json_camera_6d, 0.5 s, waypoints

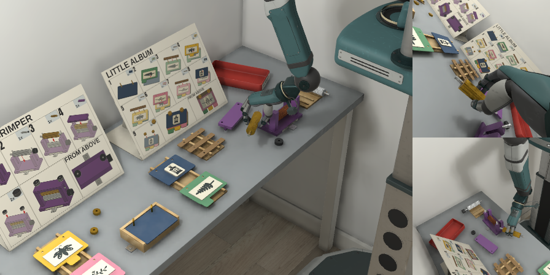R 151 -49 2020, -16 72 67, -93 -34 15, 22, tips 15 29 124, 24 65 125, 7 66 125. Base. Camera 1280, -1 -80 -61
{"arm": {"position": [0.151, -0.049, 2.020], "rotation": [-0.340, 0.600, -0.724, -0.927, -0.341, 0.153], "gripper": 0.022, "thumb": [0.015, 0.029, 0.124], "index": [0.024, 0.065, 0.125], "middle": [0.007, 0.066, 0.125]}, "base": [0.000, 0.000, 0.000]}

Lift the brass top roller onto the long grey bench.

{"arm": {"position": [0.149, 0.002, 2.052], "rotation": [-0.325, 0.603, -0.729, -0.935, -0.320, 0.152], "gripper": 0.008, "thumb": [0.017, 0.051, 0.116], "index": [0.022, 0.053, 0.121], "middle": [0.006, 0.055, 0.121]}, "base": [0.000, 0.000, 0.000]}
